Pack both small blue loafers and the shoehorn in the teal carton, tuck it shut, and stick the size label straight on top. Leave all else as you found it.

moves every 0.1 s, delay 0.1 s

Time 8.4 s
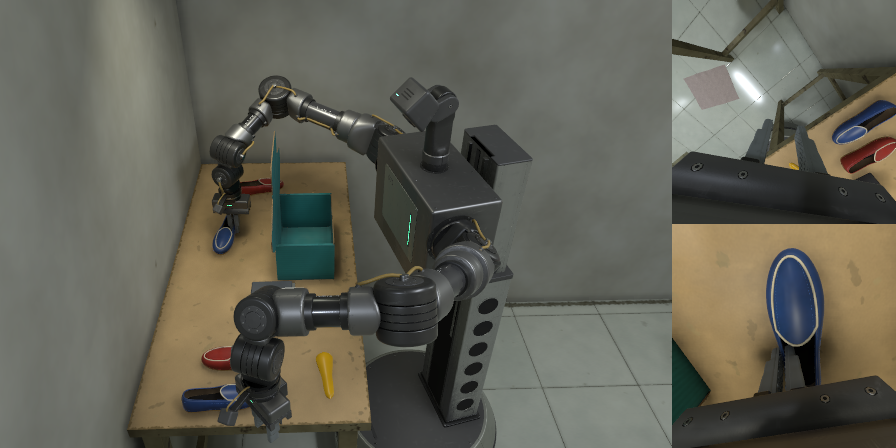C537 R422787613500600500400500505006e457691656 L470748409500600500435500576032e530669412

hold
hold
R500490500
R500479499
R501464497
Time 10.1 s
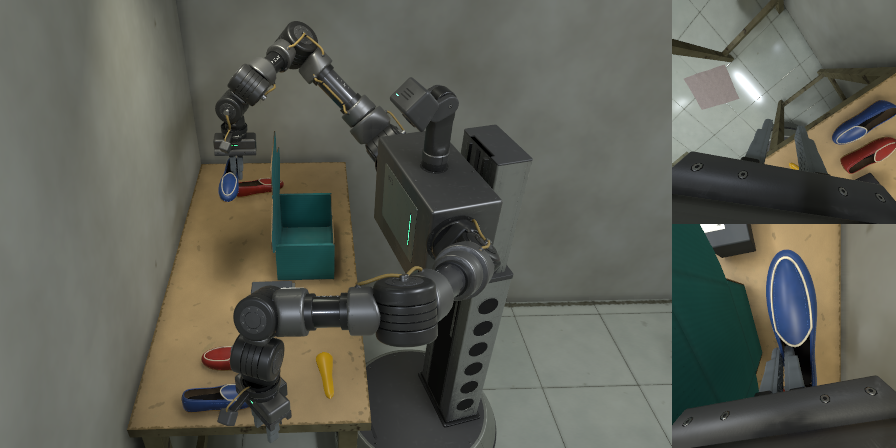C537 R435716588497600499401496488005e478639637 L469748409500600500435500576032e530668412

R525446470500491501500
R531450469499490502500e535468477
R538457469499489502500e538471482
R548466470499489502500e534478490
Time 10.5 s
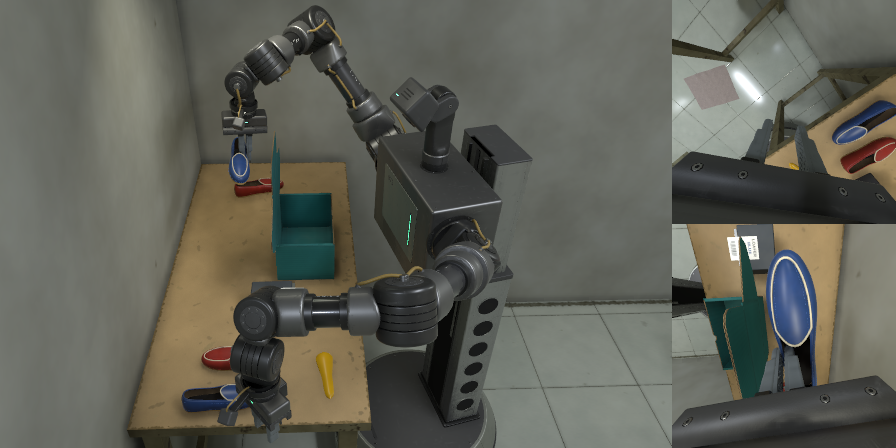C537 R446695575494600497403494475005e492627628 L469749409500600500435500576032e530668412

R555475472499489502500
R560484475500489502500
R562491478500490502500
R563496480499491501500
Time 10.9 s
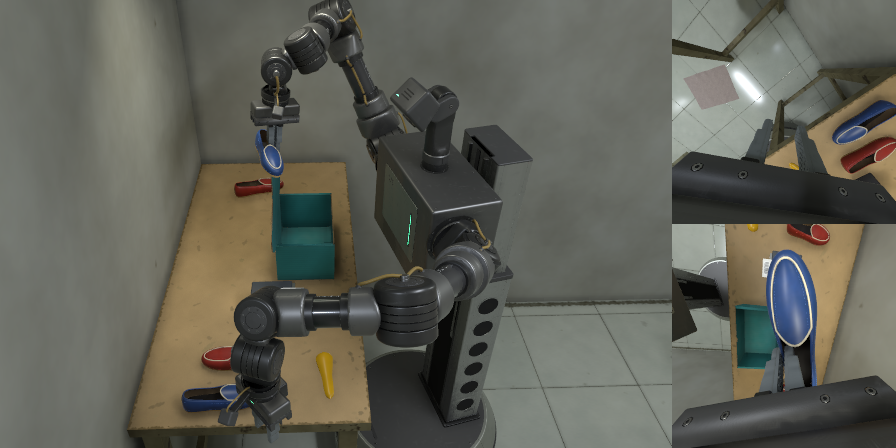C537 R473685563491600496410490458005e502621627 L469748409500600500435500576032e530668412

R563498481499492501500
R561501483500492501500e499500498
R555502486500493501500e493501493
R541502489499495500500
